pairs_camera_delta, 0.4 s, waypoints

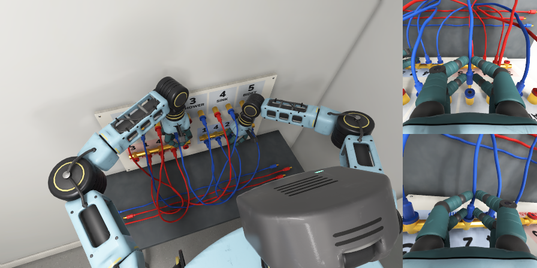R 137 30 991, -22 59 78, -85 28 -45, 2, tips 18 -2 130, 19 16 131, -19 12 130, -19 -12 129. L -81 18 794, -2 58 82, -96 23 -18, 2, tips 18 9 132, 19 -9 132, -19 -12 131, -19 12 131. Base. Camera 970, 1 -58 -82

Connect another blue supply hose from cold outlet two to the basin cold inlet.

R: position x=+7 y=+12 z=-18 rotation rx=-0.2 ry=-0.1 rz=-0.2 grip=+30 thumb thumb_x=+0 thumb_y=-25 thumb_z=+2 index index_x=+0 index_y=+8 index_z=+1 middle middle_x=+0 middle_y=+13 middle_z=+2 ring ring_x=+0 ring_y=-12 ring_z=+3 | L: position x=+0 y=+1 z=-1 grip=-2 thumb thumb_x=+0 thumb_y=-26 thumb_z=-15 index index_x=+0 index_y=+35 index_z=-25 middle middle_x=+0 middle_y=+34 middle_z=-22 ring ring_x=+0 ring_y=-34 ring_z=-21 | base forward=+0 left=+0 turn_left=+0.0
